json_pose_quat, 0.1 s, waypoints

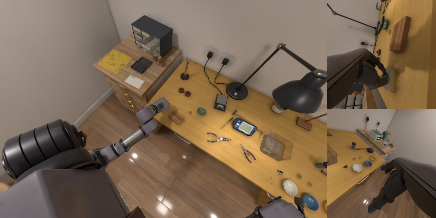R 469 -383 960, 14 -3 -99, 55 -83 10, 96, tips 15 -12 123, 26 105 124, 5 106 125, -16 106 122, -40 102 103. L 440 357 789, 33 50 -80, -91 38 -15, 7, tips 15 -30 125, 22 -61 126, 5 -44 66, -12 -42 58, -28 -39 53. Base. Camera 199 48 1547, 27 34 -90, 78 -63 0
{"right": {"position": [0.469, -0.383, 0.960], "rotation": [0.032, 0.954, 0.292, 0.063], "gripper": 0.096, "thumb": [0.015, -0.012, 0.123], "index": [0.026, 0.105, 0.124], "middle": [0.005, 0.106, 0.125], "ring": [-0.016, 0.106, 0.122], "little": [-0.040, 0.102, 0.103]}, "left": {"position": [0.440, 0.357, 0.789], "rotation": [0.297, -0.546, 0.775, 0.115], "gripper": 0.007, "thumb": [0.015, -0.030, 0.125], "index": [0.022, -0.061, 0.126], "middle": [0.005, -0.044, 0.066], "ring": [-0.012, -0.042, 0.058], "little": [-0.028, -0.039, 0.053]}, "base": [0.000, 0.000, 0.000]}

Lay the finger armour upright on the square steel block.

{"left": {"position": [0.440, 0.356, 0.790], "gripper": 0.008, "thumb": [0.015, -0.029, 0.125], "ring": [-0.012, -0.042, 0.059], "little": [-0.027, -0.040, 0.053]}, "base": [0.000, 0.001, 0.000]}
